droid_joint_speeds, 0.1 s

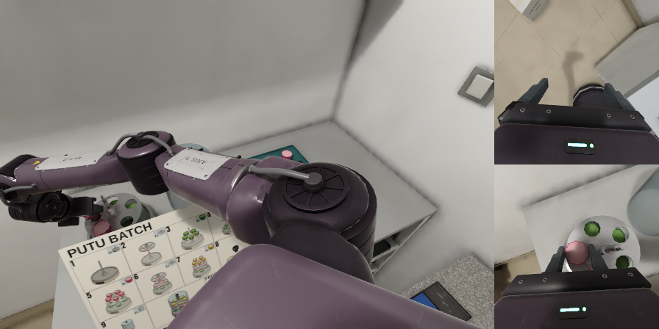R joints 74 16 -85 40 -71 -42 -13, 682 -269 144, 28 -45 -85, -85 -53 0, 45. L joints 21 1 15 77 -54 -93 39, 557 264 84, 10 0 -99, 0 -100 0, 110. Torso joints 855. Base. Head -66 45. Camera 90 -75 749, 28 -65 -70, -92 -40 0

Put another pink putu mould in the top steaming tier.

[-0.07, -0.03, -0.05, -0.08, 0.15, 0.03, -0.11, 0.64, 0.00, 0.00, 0.00, 0.00, 0.00, 0.00, 0.00, 0.00, 0.000, 0.000, 0.000, 0.00, 0.00, 0.00]
